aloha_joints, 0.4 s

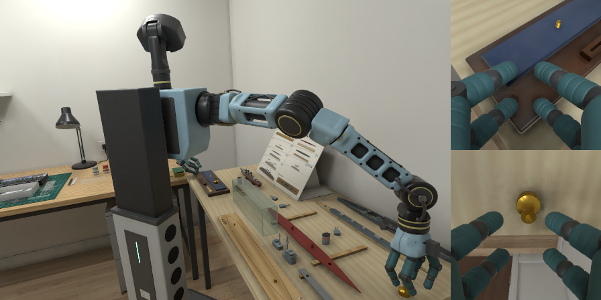R joints 76 114 -136 53 132 -48 -35, -24 -765 49, -8 -8 -99, 74 -67 0, 34, tips 19 -26 131, 19 24 130, -19 24 130, -19 -23 130. L joints 15 42 -24 79 102 -69 2, 471 200 45, 13 -81 -57, -99 -15 0, 13, tips 19 15 131, 19 -15 131, -19 -15 131, -19 15 131. Torso joints 730. Base. Camera -670 -658 537, 83 48 -27, 49 -87 -6
[0.255, 0.741, -0.423, 1.385, 1.773, -1.204, 0.043, 0.12, 0.019, 0.015, 0.131, 0.019, -0.015, 0.131, -0.019, -0.015, 0.131, -0.019, 0.015, 0.131, 1.328, 1.986, -2.376, 0.921, 2.304, -0.835, -0.603, 0.30, 0.019, -0.026, 0.131, 0.019, 0.024, 0.130, -0.019, 0.024, 0.130, -0.019, -0.023, 0.130, 0.730, 0.000, 0.000, 0.000]

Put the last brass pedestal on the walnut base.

[0.258, 0.733, -0.428, 1.372, 1.770, -1.205, 0.036, 0.12, 0.019, 0.015, 0.132, 0.019, -0.015, 0.131, -0.019, -0.015, 0.132, -0.019, 0.016, 0.132, 1.762, 2.019, -2.565, 0.773, 2.053, -0.893, -0.592, 0.34, 0.019, -0.026, 0.131, 0.019, 0.027, 0.131, -0.019, 0.027, 0.131, -0.019, -0.027, 0.131, 0.731, 0.000, 0.000, 0.000]
